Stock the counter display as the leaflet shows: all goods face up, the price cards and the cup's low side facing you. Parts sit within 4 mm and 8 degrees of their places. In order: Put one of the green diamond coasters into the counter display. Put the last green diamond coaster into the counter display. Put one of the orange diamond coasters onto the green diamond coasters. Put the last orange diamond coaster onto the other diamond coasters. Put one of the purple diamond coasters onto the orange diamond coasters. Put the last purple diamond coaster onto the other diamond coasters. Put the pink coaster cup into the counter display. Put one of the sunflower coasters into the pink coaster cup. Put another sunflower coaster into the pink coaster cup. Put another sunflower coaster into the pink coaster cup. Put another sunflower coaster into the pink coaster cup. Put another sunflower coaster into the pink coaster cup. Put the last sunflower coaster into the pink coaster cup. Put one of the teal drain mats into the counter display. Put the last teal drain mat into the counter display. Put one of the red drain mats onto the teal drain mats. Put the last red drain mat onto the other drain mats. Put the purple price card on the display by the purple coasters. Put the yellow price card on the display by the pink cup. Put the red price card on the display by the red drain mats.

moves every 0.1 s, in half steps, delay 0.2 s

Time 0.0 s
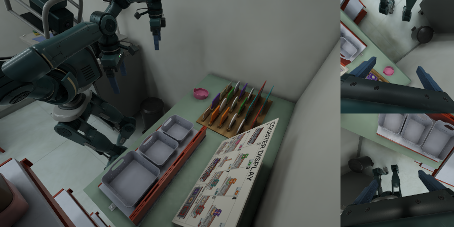C545 R448597388499600500497500400110e399556332 L480593467500600500503500600110e432550524

hold
R500496500 L500496500
R500486500e500486500 L500486500e500486500
R500472500e500470500 L500472500e500472500
R500460500e500460500 L500460500e500460500
R500452500e501456502 L500452500e499456498
R500448500e501454502 L500448500e499454498
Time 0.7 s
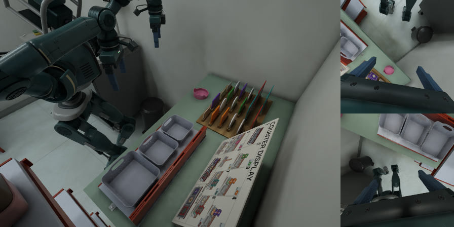C545 R448592388499600500497500400110e399550332 L480587467500600500503500600110e432545524

R500450500e501454502 L500450500e499456498
R500458500e500458500 L500458500e500458500
R500460500e500460500 L500460500e500458500
R500460500e500460500 L500460500e500458500
R500460500e500458500 L500458500e500460500
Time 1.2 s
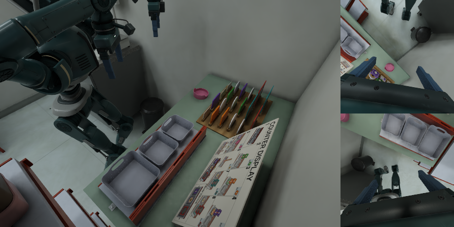C545 R448579388499600500497500400110e399539333 L480575467500600501503500600110e431533524

R500460500e500460500 L500460500e500460500
R500460500e500460500 L500460500e500460500
R500460500e500460500 L500460500e500460500
R500462500e500460500 L500460500e500460500
R500462500e500460500 L500462500e501460502
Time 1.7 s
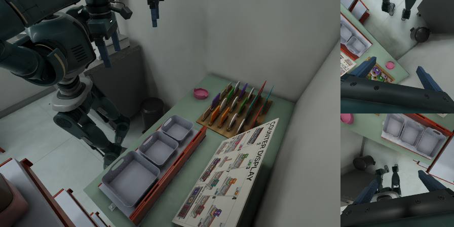C545 R448568388499600500497500400110e399528333 L480564467500600500503500600110e431522524

R500468500e501462497 L500470500e501460504
R500480500e501472497 L500482500e501470504
hold
hold
hold
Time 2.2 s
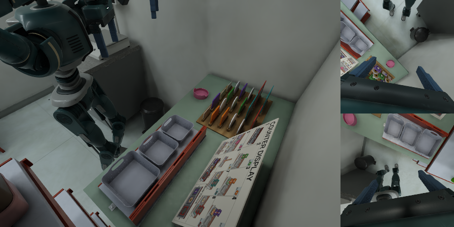C545 R448562388499600500497500400110e399520332 L480558467500600500503500600110e432514524

hold
hold
R493528509499496509460 L500498500
R486560518499492520460
R480586527498488529460e542508514
R475596531497486533460e551510521
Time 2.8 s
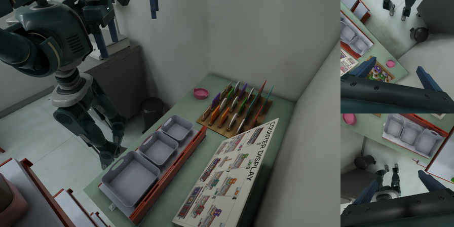C545 R446566389495600500499499400101e402521333 L480557467500600500503500600110e432514524

R470600533498486535460e558518523
R468600535502488533460e560526524
R465596537504490533460e560530524
R460594541508492533500e561538526
R457592544510494533500e561544526
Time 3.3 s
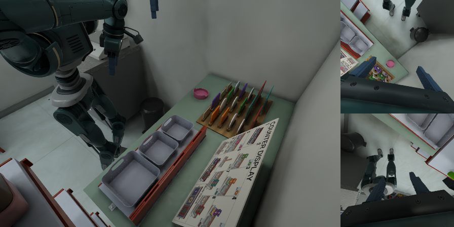C545 R439591398466594496511500401056e418526339 L480557467500600500503500600110e432514524

R456590547512498532500e559554527
R455586551513502529500e556558528
R454586554513504529500e552564530
R453584558515506529500e549576528
R454582560515510529500e542580527
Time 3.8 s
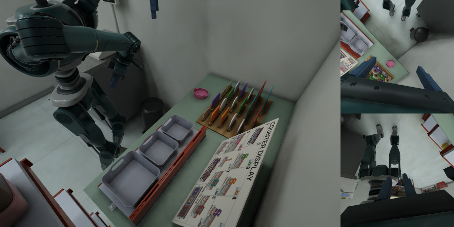C545 R427615410440580503512513402030e433541347 L480557467500600501503499600110e432514524

R456578564514516527500e536584527
R456578566514520525500e528590528
R459578567513522523500e520590525 Le500506500
R461580568512524521500e511596524
R464580569510528520500e504594522
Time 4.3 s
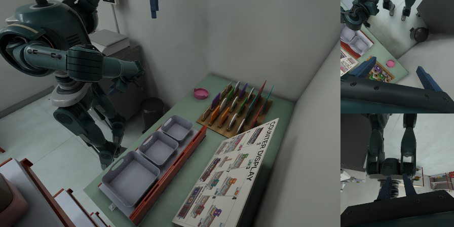C545 R414637427423561521495526404030e442564355 L480558467500600500503500600110e432515524

R465582567507530519500e496598523
R469586565504532516500e488596519
R470586563503534514500e482590520
R471590558499536513500
R473592553496536512500
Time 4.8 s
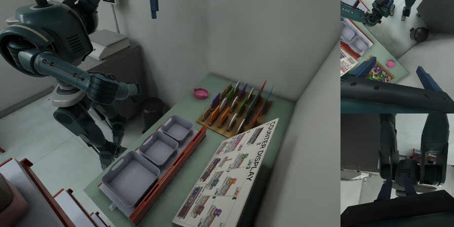C545 R404659444422545544466528411030e441589362 L480557467500600500503500600110e432514524

R476586543495532508500
R485554523495520504500
R496518508
hold
hold
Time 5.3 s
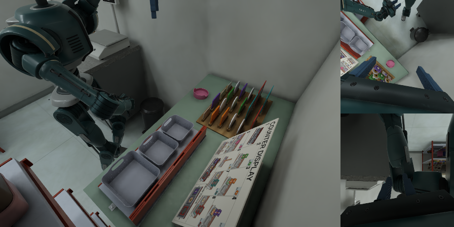C545 R398677455432540561443522421030e434605365 L480557467500600500503500600110e432514524

hold
R516500475494508500500
R534500449487516500500
R542506429480524499500e495458440
R538516424478526498500e491460441
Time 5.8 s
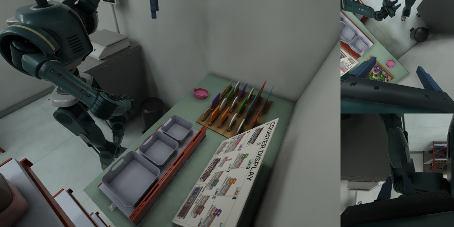C545 R400677451434543562439519423030e434602360 L480557467500600500503500600110e432514524

R529534425476528498500e482474447
R521548430477528500500e476490458
R511560434478528500500e474500465
R503570435476528498500
R499572436476528498500
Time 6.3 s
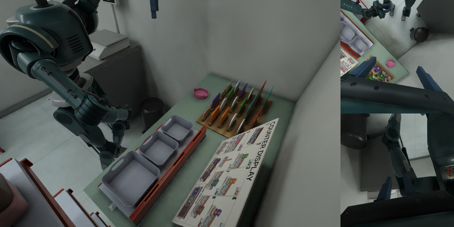C545 R408685432451556566422506437030e429597347 L480557467500600500503500600110e432514524

R501570435476530498500
R503572435476530498500
R503572435476528498500
R501570435476528498500
R500570432476528498500
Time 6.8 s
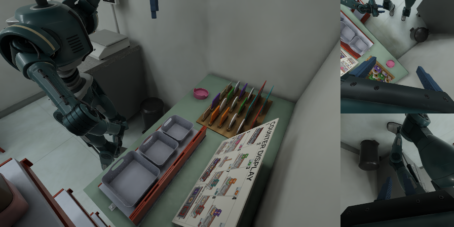C545 R409704415469571563409495460030e421601342 L480557467500600500503500600110e432514524

R492570428476528498500
R484570425478528498500
R473566423480524499500
R459560419482520498500
R447552422484518497500
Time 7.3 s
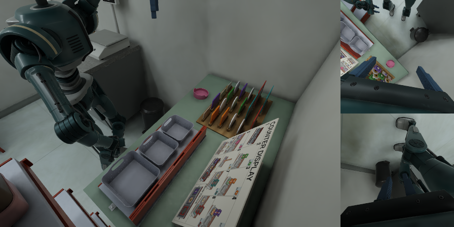C545 R407723396485584552401491486030e411608338 L480557467500600500503500600110e432514524

R440546424487514499500
R440542426489512500500
R444538431491512499500
R454532445493510498500
R466522461494506500500
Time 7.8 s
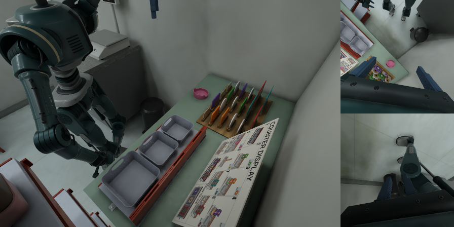C545 R392736376492590543400491500030e391614333 L480557467500600500503500600110e432514524

R484512480
R495504493
hold
hold
B501500499
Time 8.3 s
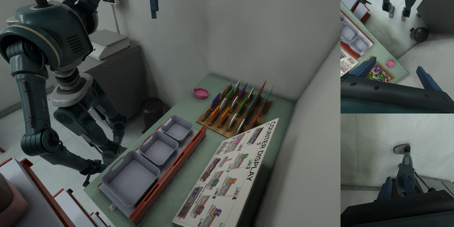C545 R386739369493591540401491504030e385616333 L480557467500600500503500600110e432514524

B505499491
B514498476
B525496458
B534494444
B539492435
B540492432
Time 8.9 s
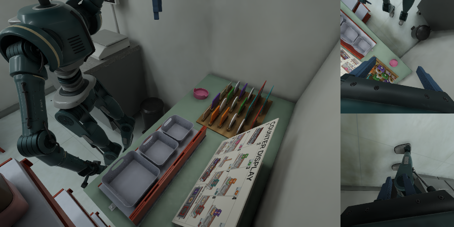C545 R387739366497591541401491513030e382616329 L488557456500600500512500599110e449514514

B538492434
B534493441
B528495453
B519497468
B509499485
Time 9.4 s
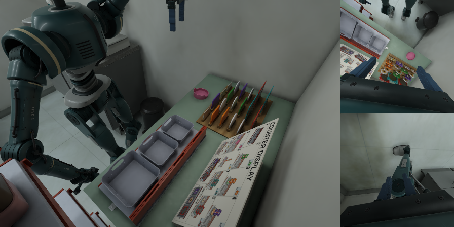C545 R386740357506591540407491536030e374616322 L507557420500600501534499594110e480514487

B506501489
B512503478
B523506460
B533507445
B539508436
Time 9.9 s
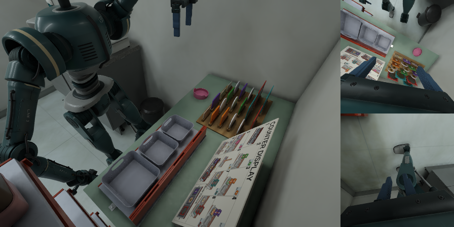C545 R386739355510591540410491543030e371616322 L510557409500600500542500591110e491514478

B542509432
B541509433
B536508440
B528506452
B519504468
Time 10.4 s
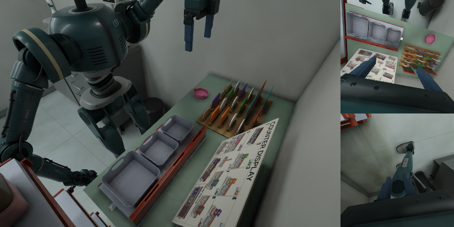C545 R387739353519591536423491563030e365616325 L521557376500600501562500578110e518514448

B508502485
hold
hold
hold
hold
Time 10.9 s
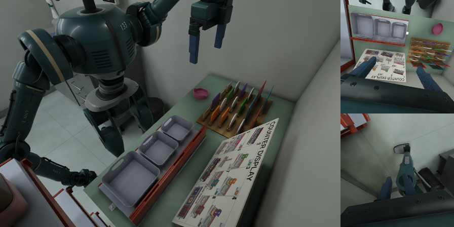C545 R387739353522591535428491569030e363616326 L523557365500600501568499573110e524514440

hold
hold
hold
L515518511500490500460
L533536524500478500460
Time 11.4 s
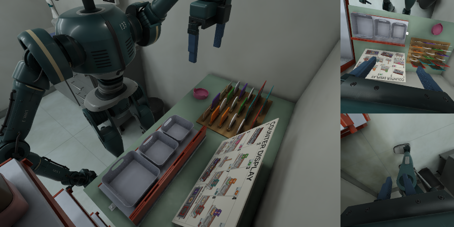C545 R387739353522591535428491569030e363616326 L522557365500600500568500573110e524514440

L549550535500468500460
L555556539500464500460
L556560541500462500460e524518542
L556560541500462500460e522518541
L556558541500462500460e521520539
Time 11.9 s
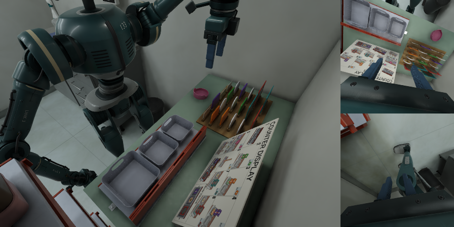C545 R387739353522591535428491569030e363616326 L535570374500600501545499589068e530519449

L556560541500462500465e520522537
L558560540500462500500e520524535
L558560540500462500500e523536534
L559560542500462500500e526544535
L557560543500462500500e523542534
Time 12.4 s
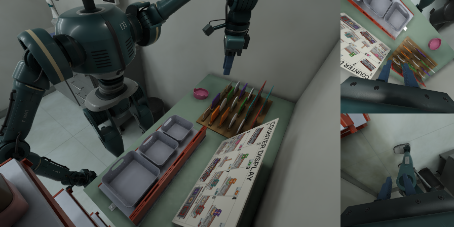C545 R387739353522591535428491569030e363616326 L550586384500600500512500599024e536526459

L556558541500462500500e523546532
L556560541499462498500e519544529
L559560542499462498500e517546528
L559560542500462500500e515546524
L559560542500462500500
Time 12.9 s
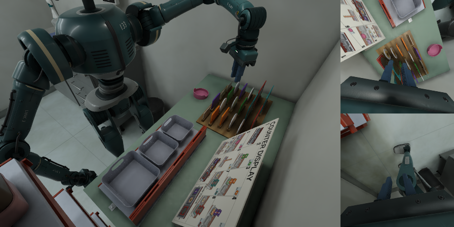C545 R387739353522591535428491569030e363616326 L565602396500600500477500597024e541538467

L559560542500462500500
L556558541500462500500
L557560543502462499500e509542512
L557560543501462497500
L557560543499462498500
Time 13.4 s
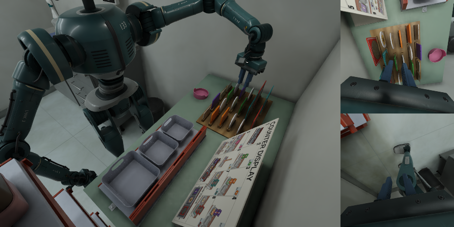C545 R387739353522591535428491569030e363616326 L580618406499600500445500583024e544548471

L555560539499464498500
L549560535500468500500
L534556523500478500500
L517546511500488500500
L505526502
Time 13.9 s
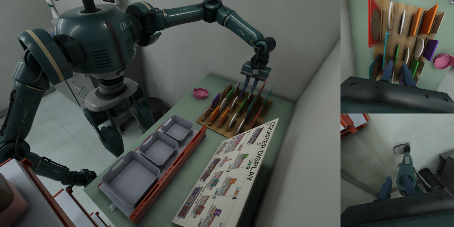C545 R387739353522591535428491569030e363616326 L593634416500600500422500563024e546557471

L500508500
hold
hold
L501524502
L499548503
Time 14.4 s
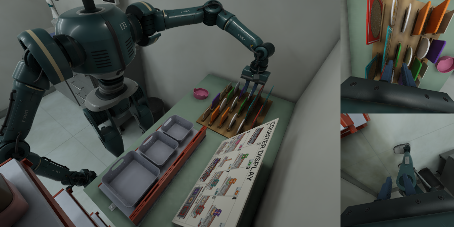C545 R387739353522591535428491569030e363616326 L594637416500600500421500562024e546558470

L498560505
L499560503499500498500
L499554503
L499544503
L501526502
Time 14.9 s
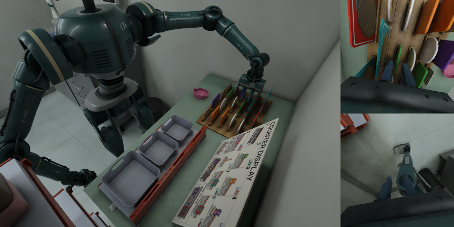C545 R387739353522591535428491569030e363616326 L593651417500600500421500562024e546565468

hold
hold
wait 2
L500500500500500500476
hold
hold
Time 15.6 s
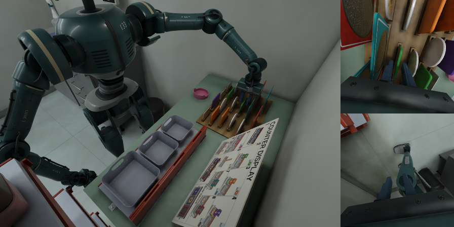C545 R387739353522591535428491569030e363616326 L593654417500600500421500562024e546566467

hold
hold
hold
L500494500
L500468500
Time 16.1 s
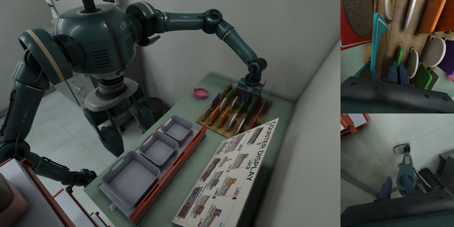C545 R387739353522591535428491569030e363616326 L593654417500600500421501562005e546566467

L500438500
L497410499e498452518
L495396498501498502500
L480398493501490504500
L460414485500482504500
